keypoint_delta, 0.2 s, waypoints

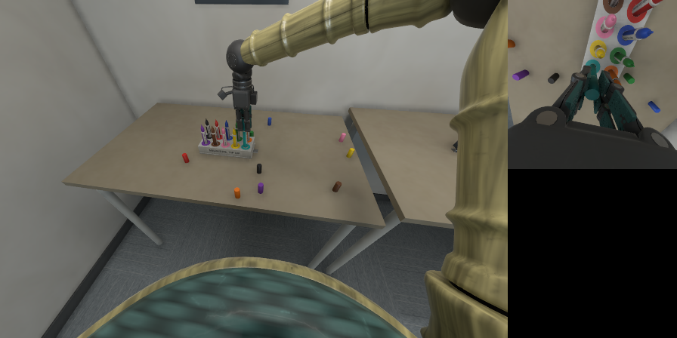R -37 366 590, 1 100 -1, 15 0 99, 16. Base. Camera 517, 0 72 69, 100 0 0

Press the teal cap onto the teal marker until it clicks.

R500505500503500514498500484 B500500500
